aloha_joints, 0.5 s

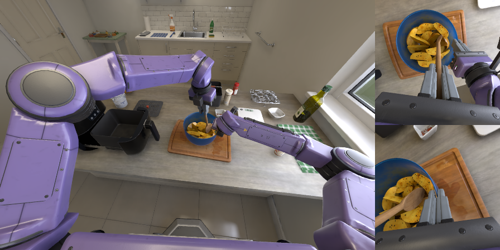R joints 79 45 94 110 22 95 62, 572 -150 119, 54 -5 -84, -34 -93 -16, 5. L joints 128 3 58 72 113 79 2, 552 -53 269, 14 -17 -97, -49 -87 8, 11. Torso joints 826. Base. Head 2 48. Camera 128 3 641, 67 3 -74, 4 -100 0
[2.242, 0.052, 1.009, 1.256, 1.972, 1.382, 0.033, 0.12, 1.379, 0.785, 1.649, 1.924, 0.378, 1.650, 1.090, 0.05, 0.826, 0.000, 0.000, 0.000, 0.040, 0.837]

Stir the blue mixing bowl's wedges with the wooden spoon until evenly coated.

[2.257, 0.027, 0.915, 1.216, 1.913, 1.294, 0.035, 0.00, 1.372, 0.784, 1.654, 1.923, 0.376, 1.634, 1.097, 0.03, 0.826, 0.000, 0.000, 0.000, 0.041, 0.836]
